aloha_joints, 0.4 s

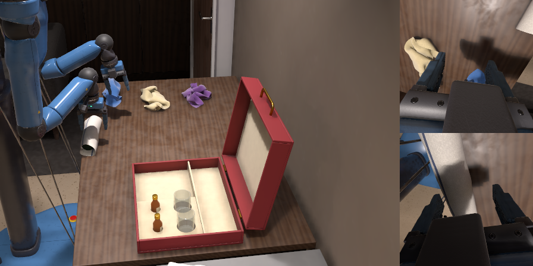R joints -53 -11 120 0 -108 -33, 248 7 83, 0 0 -100, 100 -8 0, 86. L joints 0 -17 135 0 -106 -90, 352 214 143, 20 0 -98, -98 1 -20, 70. Torso joints 740. Base. Camera 431 -1816 1172, 12 84 -53, 99 -13 1
[-0.008, -0.296, 2.354, -0.001, -1.856, -1.576, 0.75, -0.924, -0.198, 2.092, 0.003, -1.890, -0.570, 0.92, 0.740, 0.000, 0.000, 0.000]

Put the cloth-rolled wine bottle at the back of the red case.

[-0.008, -0.296, 2.354, -0.001, -1.855, -1.576, 0.75, -0.924, -0.200, 2.078, 0.003, -1.874, -0.630, 0.92, 0.740, 0.000, 0.000, 0.000]
